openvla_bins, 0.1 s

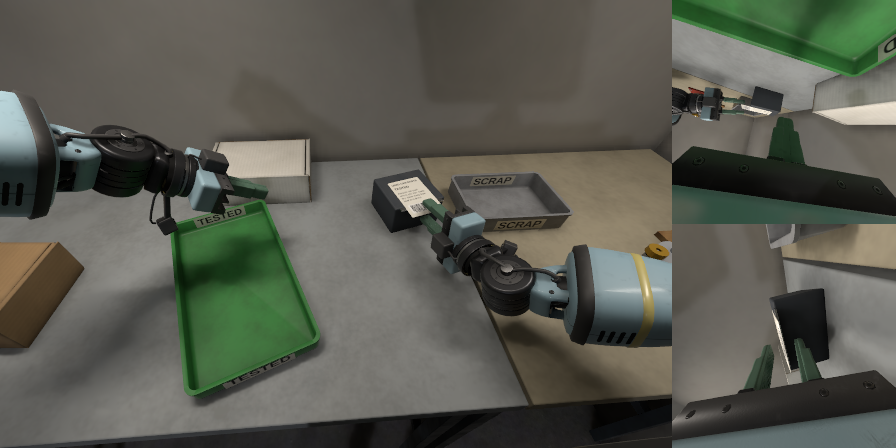R 188 -23 609, -33 -55 77, 6 79 60, 30. L -138 -58 539, 70 11 70, -50 -63 60, 0. Base. Head -5 46. Camera 500, 0 -69 -72

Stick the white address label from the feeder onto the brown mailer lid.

128 128 128 128 128 128 70 128 128 128 128 128 128 0 128 128 128 128 128
